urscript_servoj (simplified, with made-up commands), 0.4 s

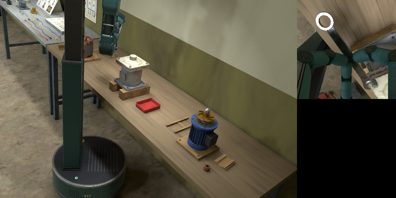R joints -76 -13 135 38 -105 120, 75 228 242, 3 1 -100, 87 -49 2, 8, tips 0 -8 136, 18 10 137, -7 4 136. Torso joints 833. Base. Camera 43 -1619 986, 16 85 -51, 98 -11 13
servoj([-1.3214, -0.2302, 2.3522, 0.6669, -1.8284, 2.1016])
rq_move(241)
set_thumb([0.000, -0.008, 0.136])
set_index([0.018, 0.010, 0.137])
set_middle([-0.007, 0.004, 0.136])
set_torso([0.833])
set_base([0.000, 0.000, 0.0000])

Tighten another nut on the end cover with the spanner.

servoj([-1.3181, -0.2539, 2.3939, 0.6625, -1.8461, 2.1050])
rq_move(255)
set_thumb([0.000, -0.006, 0.134])
set_index([0.013, 0.007, 0.134])
set_middle([-0.003, 0.002, 0.133])
